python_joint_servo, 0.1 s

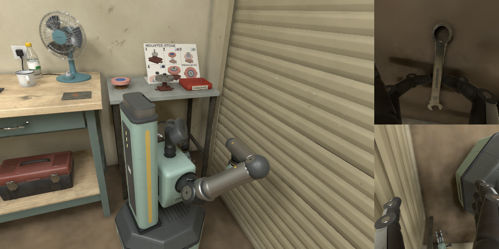R joints -29 143 56 131 -65 40 8, 383 -176 426, -1 0 -100, -99 16 1, 126, tips 0 -75 145, 23 74 147, 0 74 147, -23 74 147. L joints 82 61 -124 67 -44 11 13, 516 554 21, 10 -3 -99, -1 100 -3, 17, tips 0 18 129, 23 -103 129, 0 -17 131, -23 -102 129. Torso joints 30. Base. Camera -388 -849 1326, 47 75 -46, 86 -51 6
right.servo_j([-0.509, 2.487, 0.986, 2.288, -1.135, 0.701, 0.135])
right.gripper.move(0.126)
right.move_thumb(0.000, -0.075, 0.145)
right.move_index(0.023, 0.074, 0.147)
right.move_middle(0.000, 0.074, 0.147)
right.move_ring(-0.023, 0.074, 0.147)
left.servo_j([1.429, 1.065, -2.158, 1.175, -0.771, 0.192, 0.229])
left.gripper.move(0.017)
left.move_thumb(0.000, 0.018, 0.129)
left.move_index(0.023, -0.103, 0.129)
left.move_middle(0.000, -0.017, 0.131)
left.move_ring(-0.023, -0.102, 0.129)
torso.move(0.030)
base.move(0.000, 0.000, 0.000)

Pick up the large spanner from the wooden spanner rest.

left.servo_j([1.438, 1.040, -2.171, 1.150, -0.840, 0.223, 0.225])
left.gripper.move(0.020)
left.move_thumb(0.000, 0.019, 0.129)
left.move_index(0.023, -0.102, 0.129)
left.move_middle(0.000, -0.018, 0.131)
left.move_ring(-0.023, -0.103, 0.129)
